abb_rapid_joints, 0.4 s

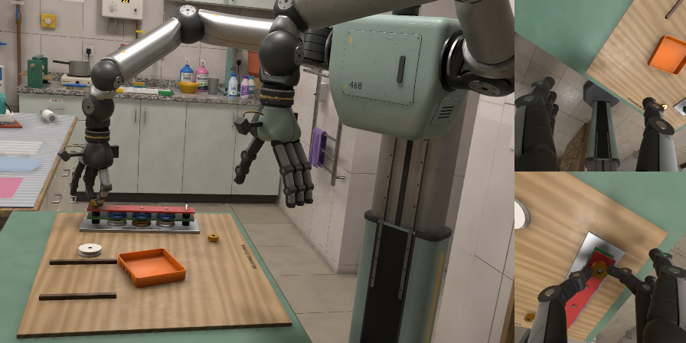R joints 103 52 -136 72 -57 18 -157, 562 -506 87, 0 0 -100, -2 -100 0, 21, tips 0 -21 144, 23 78 145, 0 18 146, -23 78 145. L joints 118 15 -118 95 -68 25 -102, 542 63 263, 0 0 -100, 0 -100 0, 126, tips 0 76 145, 23 -74 147, 0 -74 147, -23 -74 147. Torso joints 869. Base. Camera 1247 709 527, -70 -67 -24, -71 70 9
T_ROB_R: MoveAbsJ [102.6,52.2,-136.4,71.9,-56.7,17.5,-157.1], vmax, fine, tool0;
T_ROB_R: g_MoveTo 20.7;
T_ROB_R: Set_thumb [0.0,-20.6,144.4];
T_ROB_R: Set_index [23.0,77.7,144.8];
T_ROB_R: Set_middle [0.0,17.7,146.1];
T_ROB_R: Set_ring [-23.0,78.1,144.7];
T_ROB_L: MoveAbsJ [117.8,14.8,-117.6,94.9,-67.9,24.8,-101.6], vmax, fine, tool0;
T_ROB_L: g_MoveTo 126.1;
T_ROB_L: Set_thumb [0.0,75.7,144.9];
T_ROB_L: Set_index [23.0,-74.1,146.5];
T_ROB_L: Set_middle [0.0,-74.1,146.5];
T_ROB_L: Set_ring [-23.0,-74.1,146.5];
Set_torso [869.2];
Set_base [0.0,0.0,0.0];

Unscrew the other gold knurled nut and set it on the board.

T_ROB_R: MoveAbsJ [97.7,54.4,-126.4,70.3,-62.5,13.6,-142.6], vmax, fine, tool0;
T_ROB_R: g_MoveTo 21.9;
T_ROB_R: Set_thumb [0.0,-21.6,144.4];
T_ROB_R: Set_index [23.0,77.8,144.8];
T_ROB_R: Set_middle [0.0,18.9,146.2];
T_ROB_R: Set_ring [-23.0,78.6,144.4];
T_ROB_L: MoveAbsJ [117.8,14.8,-117.6,94.9,-67.9,24.9,-101.6], vmax, fine, tool0;
